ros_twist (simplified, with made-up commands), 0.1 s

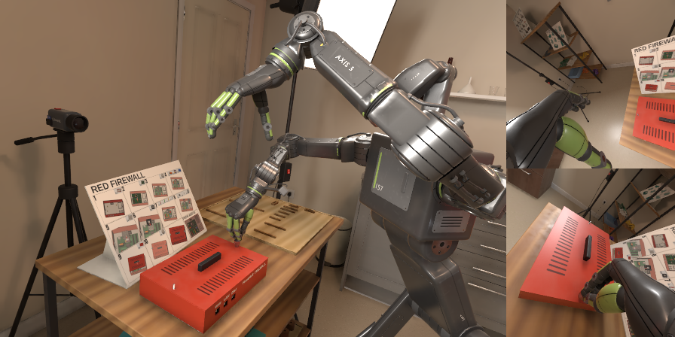R 492 -157 107, 0 -1 -100, 88 47 0, 0, tips 14 43 124, 23 50 125, 6 51 125, -10 43 57, -22 42 52. L 578 120 479, 0 0 -100, -100 0 0, 96, tips 15 12 123, 21 -106 124, 4 -106 125, -13 -107 122, -28 -104 102. Base. Camera 709 723 568, -25 -93 -25, -97 23 11

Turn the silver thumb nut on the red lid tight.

right_twist: {linear: {x: 0.002, y: -0.003, z: 0.002}, angular: {x: -0.06, y: -0.03, z: 1.20}}
right_gripper: {position: 0.000}
right_thumb: {thumb_x: -0.001, thumb_y: -0.030, thumb_z: 0.011}
right_index: {index_x: 0.000, index_y: 0.011, index_z: 0.001}
right_middle: {middle_x: 0.000, middle_y: 0.000, middle_z: 0.000}
right_ring: {ring_x: 0.001, ring_y: -0.011, ring_z: 0.021}
right_little: {little_x: 0.007, little_y: -0.010, little_z: 0.021}
left_twist: {linear: {x: 0.000, y: 0.000, z: 0.000}, angular: {x: 0.00, y: 0.00, z: 0.00}}
left_gripper: {position: 0.096}
left_thumb: {thumb_x: 0.000, thumb_y: 0.000, thumb_z: 0.000}
left_index: {index_x: 0.000, index_y: 0.000, index_z: 0.000}
left_middle: {middle_x: 0.000, middle_y: 0.000, middle_z: 0.000}
left_ring: {ring_x: 0.000, ring_y: 0.000, ring_z: 0.000}
left_little: {little_x: 0.000, little_y: 0.000, little_z: 0.000}
cmd_vel: {linear: {x: 0.000, y: 0.000}, angular: {z: 0.00}}
